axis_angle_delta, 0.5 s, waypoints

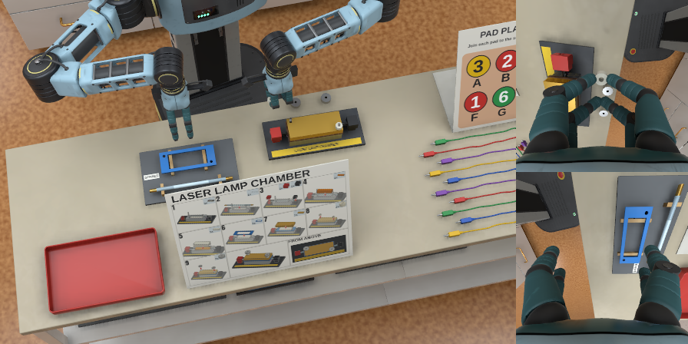R 348 -196 935, 1 0 -100, 98 -21 1, 112, tips 19 -66 131, 19 66 131, -19 66 131, -19 -66 131. L 382 57 903, 1 0 -100, -100 10 -1, 12, tips 18 13 130, 19 -15 131, -19 -7 128, -19 4 128. Base. Camera 1239 -310 2625, -36 13 -92, 36 93 -1

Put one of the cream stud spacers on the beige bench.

right position: 0.0 0.0 0.0; thumb: 0.0 0.0 0.0; index: 0.0 0.0 0.0; middle: 0.0 0.0 0.0; ring: 0.0 0.0 0.0
left position: -1.7 -0.8 -8.4; rotation: -0.03 0.08 -1.00 5.5; gripper: 0.0; thumb: 0.0 -1.0 -0.4; index: 0.0 1.6 -0.7; middle: 0.0 0.8 -0.4; ring: 0.0 -0.9 -0.5
base: 0.0 0.0 0.0
